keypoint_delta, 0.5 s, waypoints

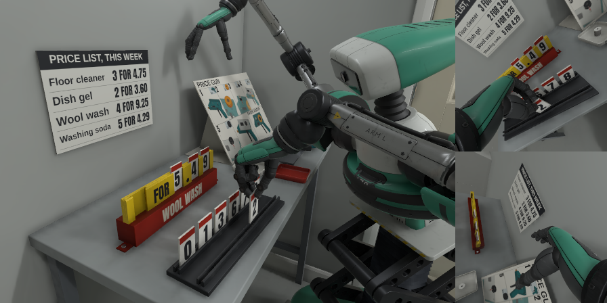R -51 32 892, 0 100 0, -95 0 -30, 96, tips 15 -12 123, 21 106 124, 4 106 125, -13 107 122, -28 104 102. L 62 281 525, -4 100 3, 86 5 -50, 0, tips 15 -40 125, 24 -54 125, 6 -53 125, -10 -43 56, -22 -42 51. Base. Camera 1178, 1 35 94, 100 -2 0

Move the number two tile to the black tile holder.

R500500500 L502505500496500496498500498t501485495i498507497m499509495r500501500l500500500 B500500500
